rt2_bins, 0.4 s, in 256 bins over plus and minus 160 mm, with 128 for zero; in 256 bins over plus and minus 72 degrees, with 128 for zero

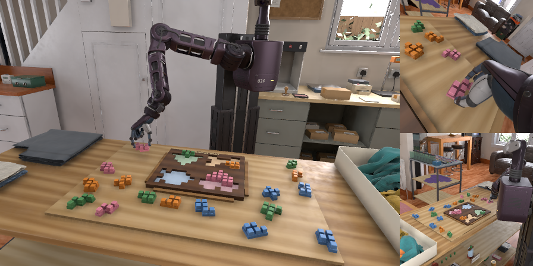R 143 -587 66, 27 2 -96, -25 -96 -9, 29, tips 13 10 105, 13 67 105, 6 36 54, -8 33 49, -18 34 44. Base. Camera 992 -727 444, -85 39 -36, 41 91 3

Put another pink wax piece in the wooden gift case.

0 193 132 142 144 124 160 209 128 128 128 128 128 128 128 129 128 127 129 126 128 129 127 128 128 128
